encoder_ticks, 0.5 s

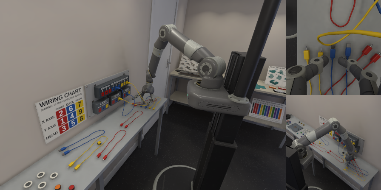R joints 36 60 -7 97 20 30 -63, 480 -344 877, 6 8 -100, 99 -16 4, 21, tips 0 -23 176, 30 125 157, 0 21 178, -30 125 157. Torso joints 951. Base. Camera 250 907 1523, 19 -89 -41, -97 -23 6
2463,2728,1967,3155,2270,2391,1328,21,0,-23,176,30,125,157,0,21,178,-30,125,157,951,0,0,2048

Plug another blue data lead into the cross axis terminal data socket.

2478,2777,1987,3132,2288,2356,1329,21,0,-22,176,30,124,157,0,21,178,-30,125,157,951,0,0,2048
